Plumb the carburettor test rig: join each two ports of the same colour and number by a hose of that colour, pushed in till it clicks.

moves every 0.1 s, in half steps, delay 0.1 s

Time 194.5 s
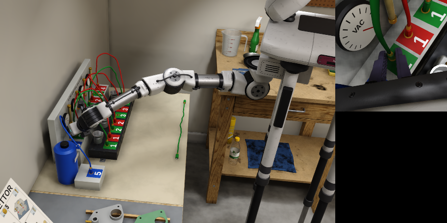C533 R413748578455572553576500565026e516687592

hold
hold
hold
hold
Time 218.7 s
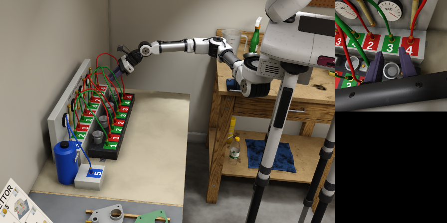C533 R444729672426564480474499596029e578687689

R571436519498498502500
R573438517e575478515
R572444501e570468509
R573450481500498502540e570468505
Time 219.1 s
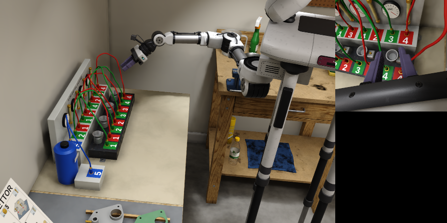C533 R458717676425563480473499596029e590683691

R568464455498496502540e566470501
R562476436498498502540
R555488422498498502540
R553494418498498502531e542466492
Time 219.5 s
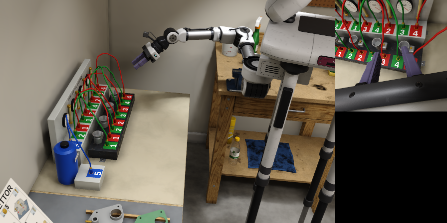C533 R473709662424562478472500596053e607674691

R549500418e534458489
R547504416500498502500e528456487
R545510414498496502500e518482493
R543514414e510508502
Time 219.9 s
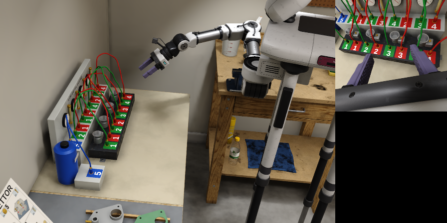C533 R484710644424560477471500596070e613666689

R541520414498498502500e502508502
R539526416e494510504
R535536423
R529544435498498502500
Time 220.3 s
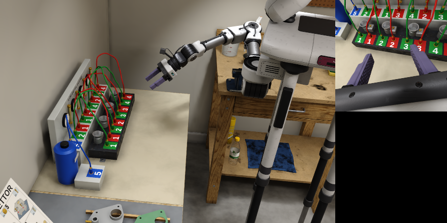C533 R492715626423559476470500595070e612670690

R518544457
R509538478
R504524492
R500508498
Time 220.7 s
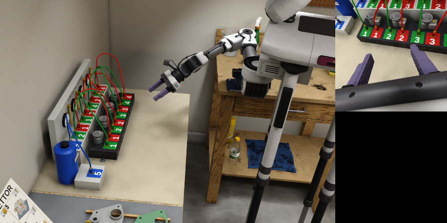C533 R495723619423558475469500595070e609679692

hold
hold
hold
hold
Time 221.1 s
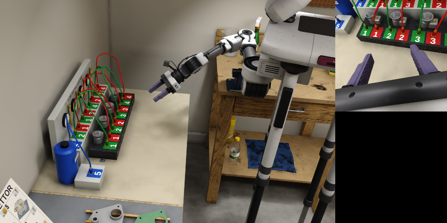C533 R494723619423558474469500595070e609679692

hold
hold
hold
hold
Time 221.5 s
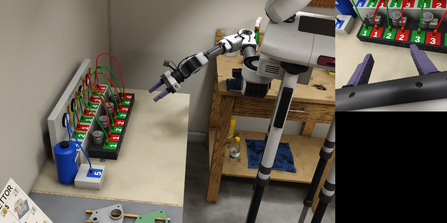C533 R494723619423558474469500595070e609679692

done
